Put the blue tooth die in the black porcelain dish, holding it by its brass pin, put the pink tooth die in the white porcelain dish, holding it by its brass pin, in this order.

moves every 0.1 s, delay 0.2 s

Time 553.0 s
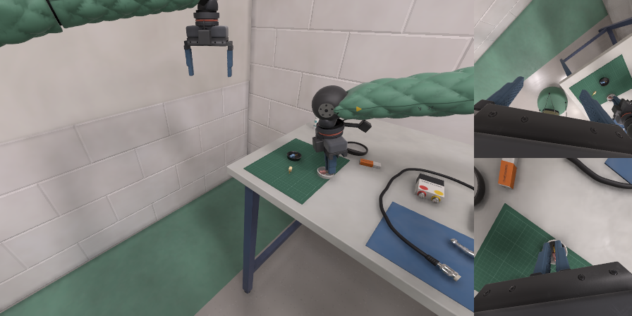C533 R577600382524597500502500400010e661514307 L484540424500600500599500487110e385502347

R500491499500500500540
R499481499501500501540
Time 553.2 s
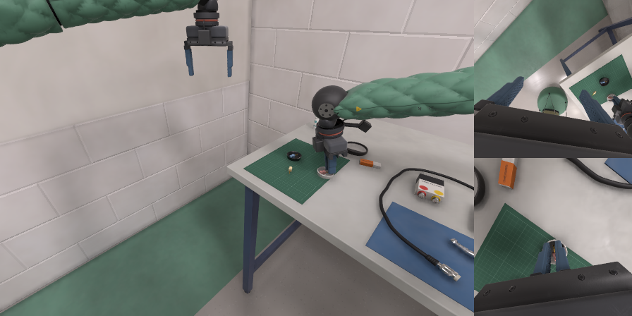C533 R577600382524597500502500400010e661514307 L484540424500600500599500487110e385502347

R498465497501500505540e503492492
R496452494500500510540e508491485
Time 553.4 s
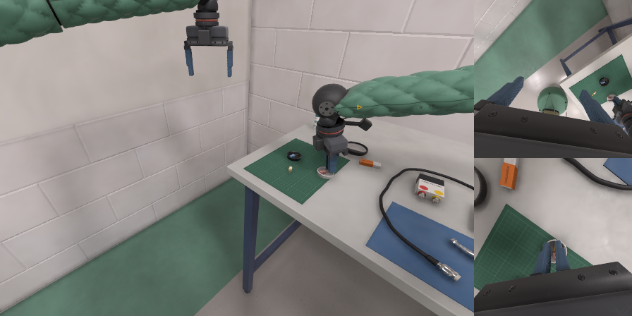C533 R577597382524597500502500400020e661513306 L484540424500600500599500487110e385502347

R493446489500500512540
R490450483500500512540
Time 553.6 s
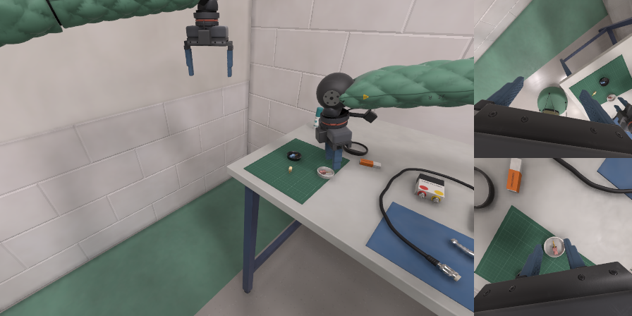C533 R576587381517599501502500400061e663510301 L484540424500600500599500487110e385502347

R489462481499500510529
R490473483499500508500
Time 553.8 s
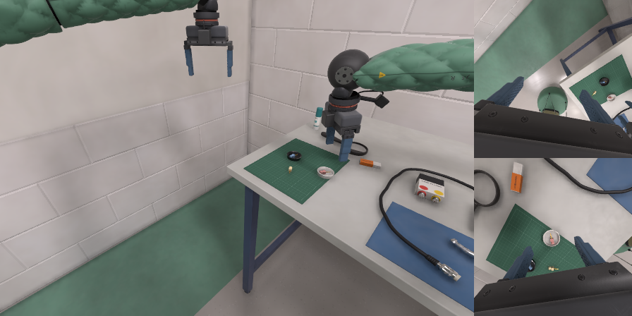C533 R574577378508600501502501400101e666509297 L484539424500600500599500487110e385502347

R493485489499500505500e502500497
R497493494e500499500
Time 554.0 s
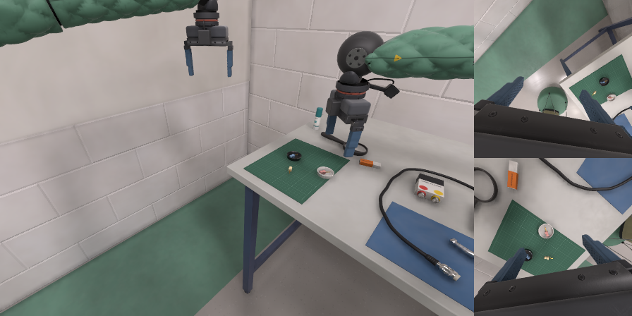C533 R572571374502600500502500400110e668509294 L484539424500600500599500487110e385503347

R499497497500500501500
R499498498
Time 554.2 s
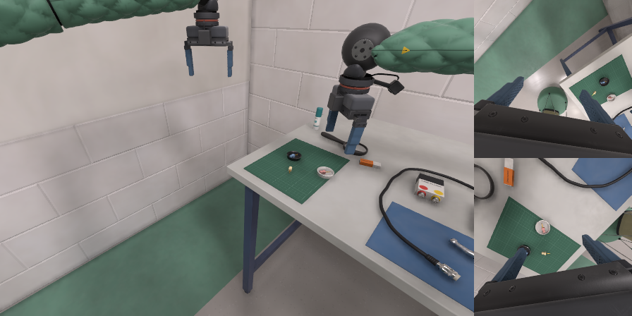C533 R571569373500600500502500400110e669508292 L484540424500600500599500487110e385502347

hold
hold
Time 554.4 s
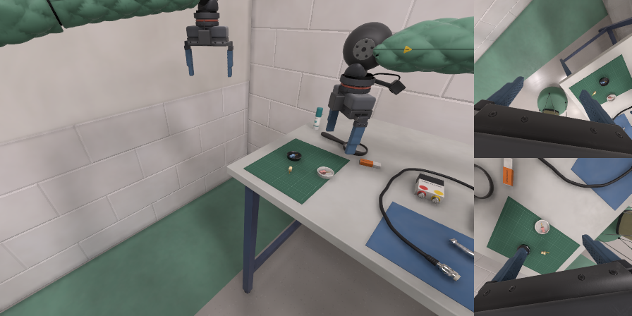C533 R571569373500600500502500400110e669508292 L484540424500600500599500487110e385503347

hold
hold
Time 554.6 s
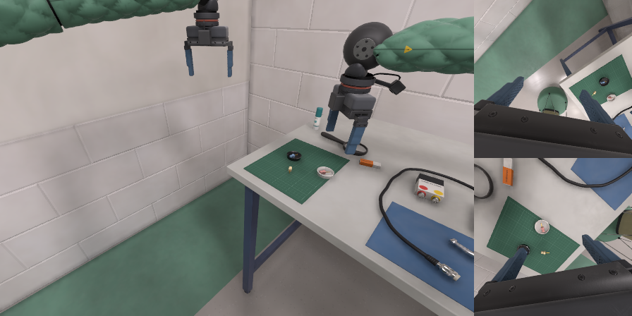C533 R571569373500600500502500400110e669508292 L484540424500600500599500487110e385503347

hold
hold
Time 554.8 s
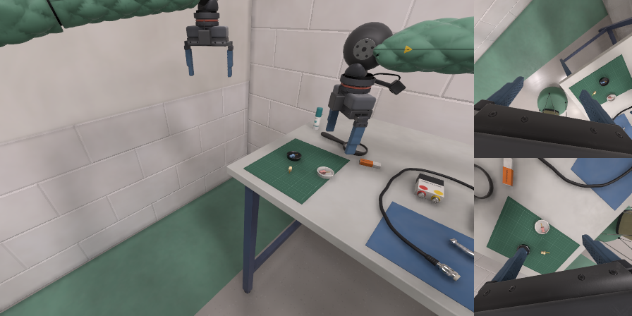C533 R571569373500600500502500400110e669508292 L484540424500600500599500487110e385503347

hold
hold
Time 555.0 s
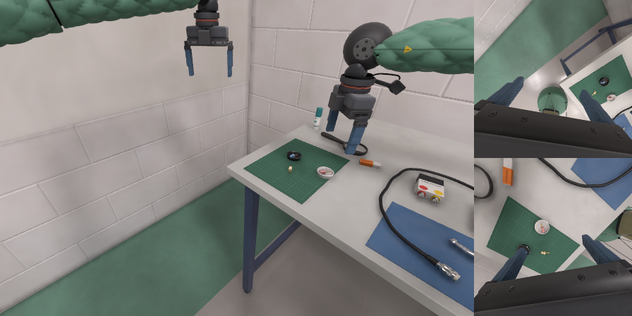C533 R571569373500600500502500400110e669508292 L484540424500600500599500487110e385503347

hold
hold
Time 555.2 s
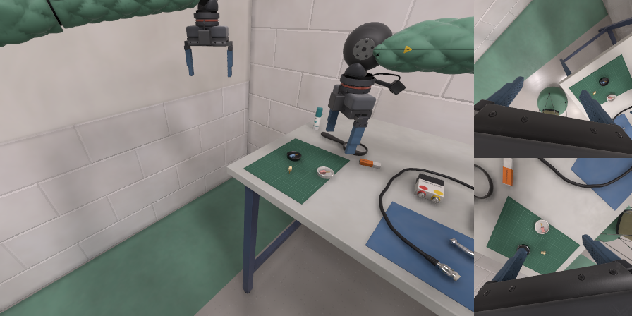C533 R571569373500600500502500400110e669508292 L484540424500600500599500487110e385502347

done
